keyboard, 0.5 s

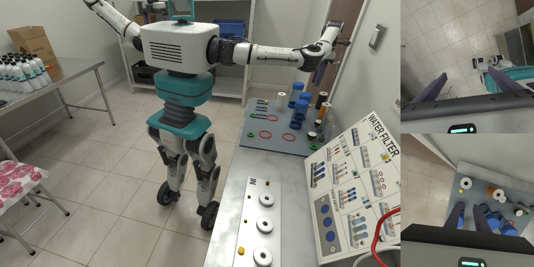R 595 456 1050, -3 100 0, -16 -1 -99, 36. L -255 257 1320, 0 100 0, 85 0 -53, 128. Base. Camera 633, -2 59 80, 100 3 0

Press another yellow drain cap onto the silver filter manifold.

R> d18 f91 w19 e3 l1
